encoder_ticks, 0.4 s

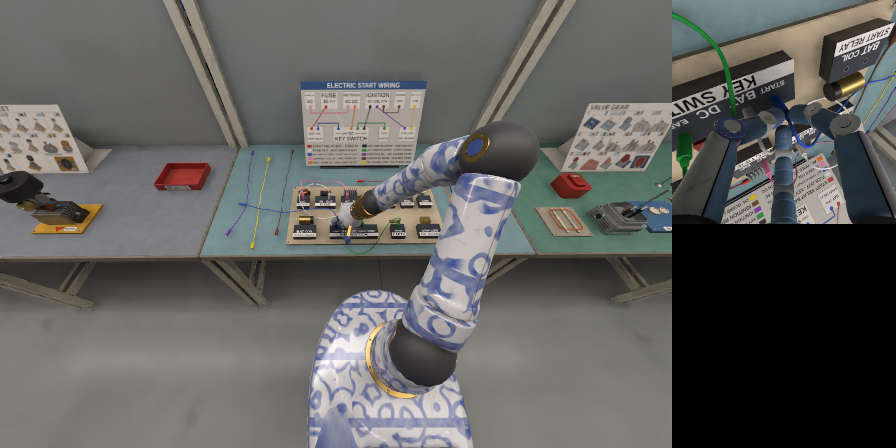R joints 26 40 38 126 -119 0 69, 506 141 76, 33 40 -86, 54 66 52, 8, tips 0 -8 147, 13 7 146, -12 7 146. Torso joints 577. Base. Head 0 55. Camera 12 151 771, 57 0 -82, 0 -100 0
2346,2502,2480,3476,689,2046,2835,8,0,-8,147,13,7,146,-12,7,146,577,0,0,2048,2048,2674

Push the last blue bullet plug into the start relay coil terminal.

2337,2477,2465,3483,696,2026,2839,7,0,-8,147,12,7,146,-12,6,146,577,0,0,2048,2048,2674
